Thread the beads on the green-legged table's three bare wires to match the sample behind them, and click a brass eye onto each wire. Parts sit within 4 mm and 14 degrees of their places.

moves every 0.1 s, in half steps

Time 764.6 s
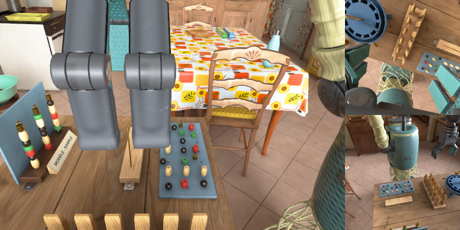C533 R491524289500600500491500600112e555453390

hold
R501500502
R500504513
R498512534501502502500
R499520557503504503500
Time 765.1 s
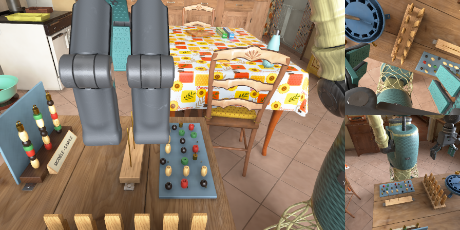C533 R491525293500600500492500600112e555453393

R502530577503504503500
R506538591503504503500
R511546606503504501500
R518552614503504501500
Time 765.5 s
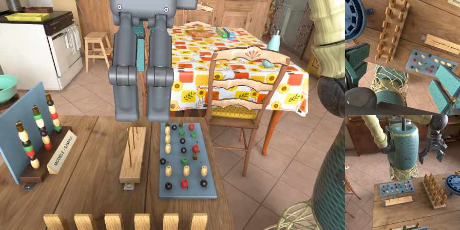C533 R492534312498600502495498600112e561452407

R527556615503504501500
R536562612502504499500
R545564605
R547562594499502498500
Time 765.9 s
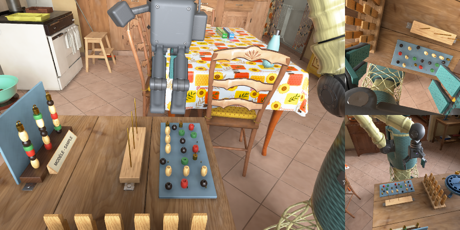C533 R499547336498600502497498600112e569453425

R549558579
R546550563499500496500
R541542548
R530528534499500498500
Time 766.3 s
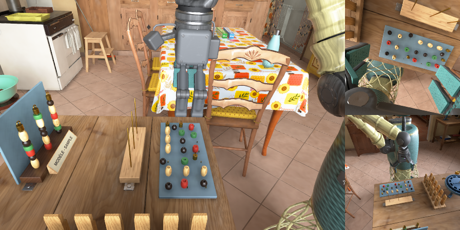C533 R509558350499600500498500600112e576456439

R518516517499500498500
R508506506
hold
hold
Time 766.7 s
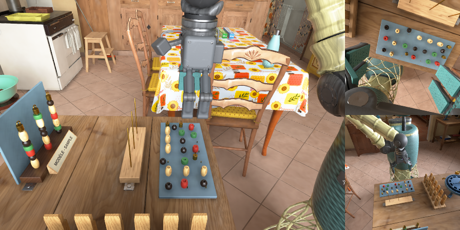C533 R511561353500600500498500600112e577457442

hold
hold
R492518496500500500460e475516508
R484538490500500500460e451530512
R472562486500500500460e437528495
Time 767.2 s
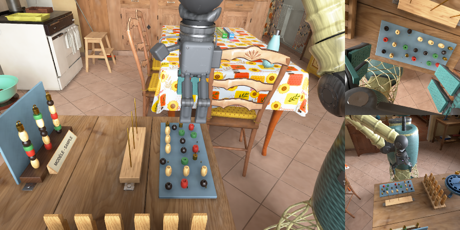C533 R510564352500600500498500600102e572460443

R467576481500500500460e437518474
R468582479500500500460e435514462
R466584479498500501460e437516460
R465584482498500501472e436518458
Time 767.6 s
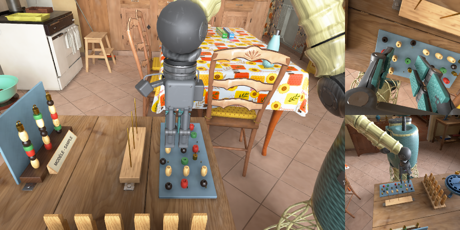C533 R503581348501600500498500600032e558464435

R467582481e438522457
R474568483e448520464
R479548488e464514474
R489524493e482506485
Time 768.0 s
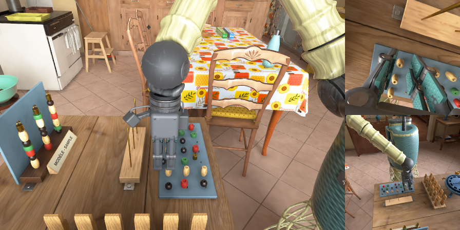C533 R497596345501600500498500600028e547468428

Re496502495
hold
hold
R500510500
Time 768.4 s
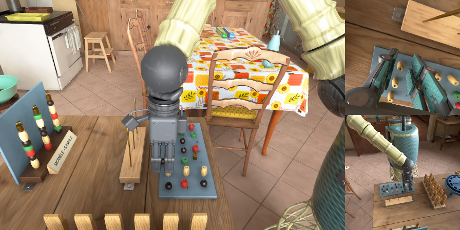C533 R496597344500600500498500600028e546468427

R498520501
R500526500
R500524500
R502516499
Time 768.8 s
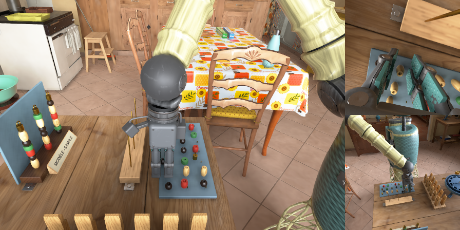C533 R496602345500600500498500600028e544469425

R500510500
R500504500
hold
R502500499500500500484
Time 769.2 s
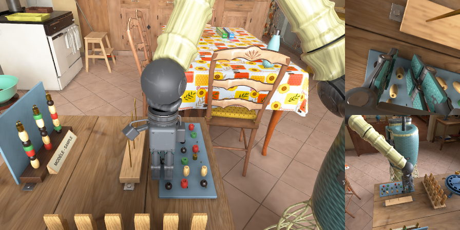C533 R496603345500600500498500600028e543470424

hold
hold
R500498500500500500494
hold
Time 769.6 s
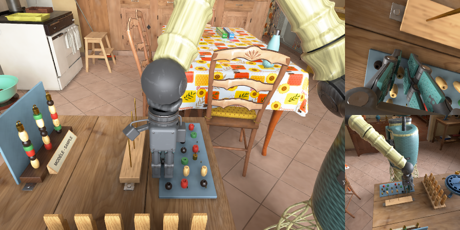C533 R496603345500600500498500600016e543469424

R500500500500500500494
R499500498
hold
hold
R500472500e511496515
